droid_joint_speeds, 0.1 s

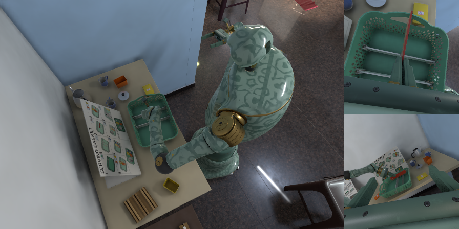R joints -43 25 49 123 -71 75 -82, 270 -371 330, 73 68 -7, 62 -71 -34, 110. L joints 50 37 -78 98 60 -55 -151, 475 86 117, 37 -43 -83, -76 -65 0, 3. Torso joints 430. Base. Camera 134 611 1310, 15 -41 -90, -94 -35 0

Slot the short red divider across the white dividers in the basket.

[0.00, 0.00, 0.00, 0.00, 0.00, 0.00, 0.00, 0.00, -0.15, -0.14, -0.07, -0.36, -0.16, 0.32, -0.21, 1.00, 0.000, 0.000, 0.000, 0.00]
